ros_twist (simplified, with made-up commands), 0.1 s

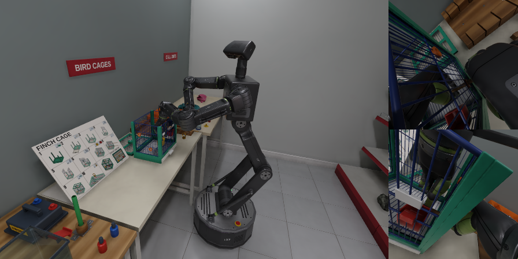R 479 -32 91, 24 12 -96, 94 -28 20, 5, tips 15 37 124, 24 57 125, 6 56 125, -10 43 56, -22 42 51. L 503 38 88, -37 10 -93, -89 24 38, 0, tips 15 -36 124, 16 -57 125, 7 -44 70, -10 -41 63, -22 -39 57. Base. Camera 285 1256 691, 1 -91 -41, -100 -3 5

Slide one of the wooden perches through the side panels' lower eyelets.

right_twist: {linear: {x: 0.000, y: 0.000, z: 0.000}, angular: {x: 0.00, y: 0.00, z: 0.00}}
right_gripper: {position: 0.004}
right_thumb: {thumb_x: -0.005, thumb_y: -0.046, thumb_z: 0.010}
right_index: {index_x: 0.001, index_y: 0.031, index_z: 0.005}
right_middle: {middle_x: 0.000, middle_y: 0.026, middle_z: 0.005}
right_ring: {ring_x: 0.000, ring_y: 0.000, ring_z: 0.000}
right_little: {little_x: 0.000, little_y: 0.000, little_z: 0.000}
left_twist: {linear: {x: 0.000, y: 0.000, z: 0.000}, angular: {x: 0.00, y: 0.00, z: 0.00}}
left_gripper: {position: 0.000}
left_thumb: {thumb_x: 0.000, thumb_y: 0.000, thumb_z: 0.000}
left_index: {index_x: 0.000, index_y: 0.000, index_z: 0.000}
left_middle: {middle_x: 0.000, middle_y: 0.000, middle_z: 0.000}
left_ring: {ring_x: 0.000, ring_y: 0.000, ring_z: 0.000}
left_little: {little_x: 0.000, little_y: 0.000, little_z: 0.000}
cmd_vel: {linear: {x: 0.000, y: 0.000}, angular: {z: 0.00}}
